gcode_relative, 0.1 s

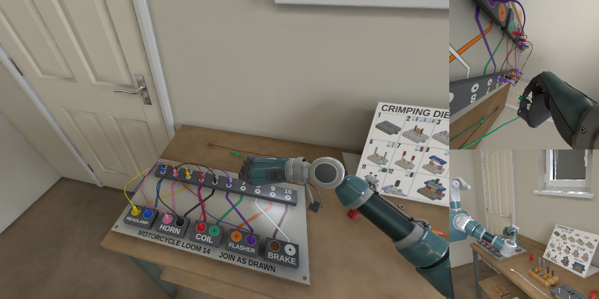R 529 45 982, 69 55 -47, -62 78 1, 0, tips 18 35 106, 19 55 108, 6 45 62, -10 43 56, -22 42 51. Base. Camera 133 17 1431, 70 18 -69, 24 -97 0

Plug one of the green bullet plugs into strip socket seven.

G91 G1 X0.1 Y1.8 Z-11.9 A0.0 B0.0 C0.0 S0.3
